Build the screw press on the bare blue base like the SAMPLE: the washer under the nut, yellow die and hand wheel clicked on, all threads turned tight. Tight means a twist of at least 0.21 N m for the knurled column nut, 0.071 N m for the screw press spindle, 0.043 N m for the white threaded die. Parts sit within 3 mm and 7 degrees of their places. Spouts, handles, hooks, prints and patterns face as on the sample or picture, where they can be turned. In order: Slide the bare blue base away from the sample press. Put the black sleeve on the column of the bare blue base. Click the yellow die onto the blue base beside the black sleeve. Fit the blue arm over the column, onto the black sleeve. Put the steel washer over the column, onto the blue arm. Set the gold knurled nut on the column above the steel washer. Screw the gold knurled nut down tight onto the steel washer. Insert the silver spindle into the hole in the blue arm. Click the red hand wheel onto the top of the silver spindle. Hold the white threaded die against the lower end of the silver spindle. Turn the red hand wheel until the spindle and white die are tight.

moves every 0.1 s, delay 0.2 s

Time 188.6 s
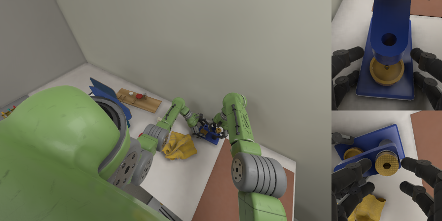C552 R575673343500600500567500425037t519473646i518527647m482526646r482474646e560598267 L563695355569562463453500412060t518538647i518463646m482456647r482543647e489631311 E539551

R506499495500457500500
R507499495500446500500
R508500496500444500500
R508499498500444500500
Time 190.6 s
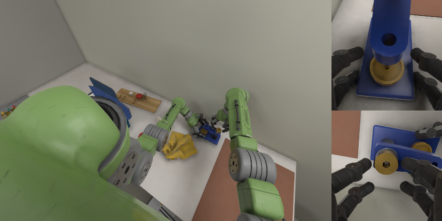C552 R579672350500600500401500516037t519473646i518527647m482526646r482474647e562606274 L563694355569562463453500412060t518538647i518463646m482456647r482543647e489631310 E539551

R491499496500444500500
R492500494500445500500
R494499493500445500500
R495499492500444500500
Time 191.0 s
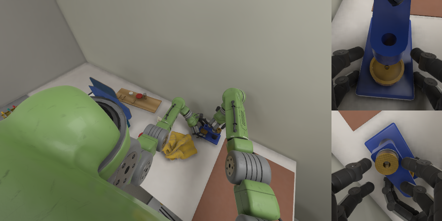C552 R575672349500600500421500439037t519473646i518527647m482526646r482474647e560610273 L563694355569562463453500412060t518538647i518463646m482456647r482543647e489631310 E539551

R496499491500444501500t500502500i500497500m500498500r500503500
R497500490499445500500t500505500i500494500m500496500r500505500
R499499490500449500500m500496500
R500500493500467500500t500505500i500494500m500496500r500505500
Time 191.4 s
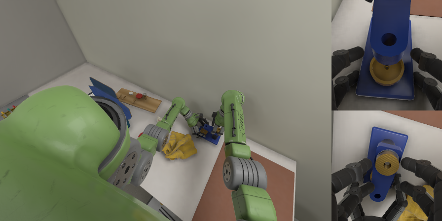C552 R574672346500600500491500400033t519475646i518525647m482525646r482476647e559614270 L563694355569562463453500412060t518538647i518463646m482456647r482543647e489631310 E539551

R501499498500491500500t500505500i500499499m500496500r500505500
R500499502500521500500m500496500
R500499505500544500500t500501500i500497499m500499500r500501500
R501499507500554500500t500504499i500491498m500496499r500505499
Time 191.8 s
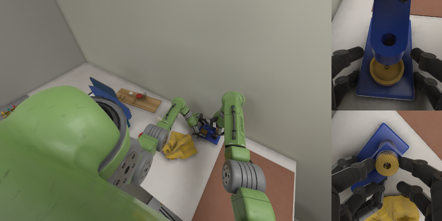C552 R574672345500600500508500400027t519480647i518523647m482520646r482482647e559615269 L563694355569562463453500412060t518538647i518463646m482456647r482543647e489631310 E539551

R503499506500555500500t500508497i500485496m500491497r500510496
R504499506500555500500t500511495i500482494m500487495r500514494
R506499505500555499500t500511496r500510496
R507498503501555499500t500512496i500482495m500493498r500506498
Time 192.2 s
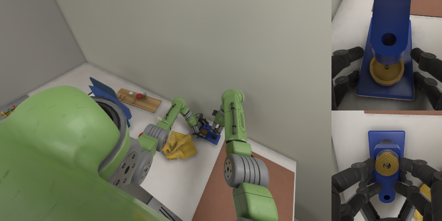C552 R575672348500600499434499425025t518480646i518521647m482512644r482490643e560610273 L563694355569562463453500412060t518538647i518463646m482456647r482543647e489631310 E539551

R507498502501555500500
R508499500501555500500i500482494
R508499499500555500500
R508499497500555500500
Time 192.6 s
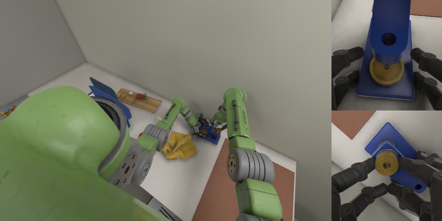C552 R578672350500600500400500497025t519480647i518521647m482508643r482494642e562605274 L563694355569562463453500412060t518538647i518463646m482456647r482543647e489631310 E539551

R507499495500555499500
R507499494500556499500
R505499493500556500500
R504499491501555500500
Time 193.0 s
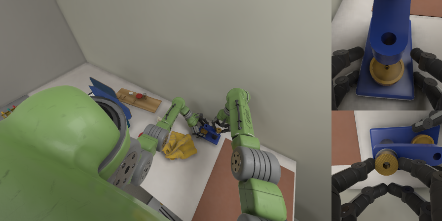C552 R581672349500600500430500571025t519480647i518520647m482508643r482494642e563602274 L563694355569562463453500412060t518538647i518463646m482456647r482543647e489631310 E539551

R502499491501555500500
R501499491500555500500
R499499490500555500500i500484495
R497499490500556499500
